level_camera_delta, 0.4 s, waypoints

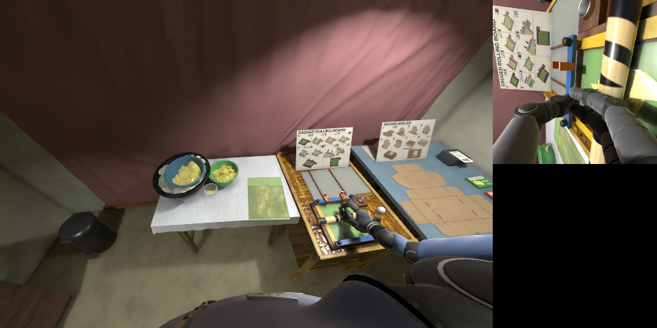R 551 849 473, -12 55 83, 8 84 -54, 0, tips 0 -12 176, 15 0 174, -15 -1 173. Base. Camera 936, 0 71 70, 100 0 0

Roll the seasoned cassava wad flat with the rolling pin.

R495507537507500500500t500502499i500509503m500511504 B500500500
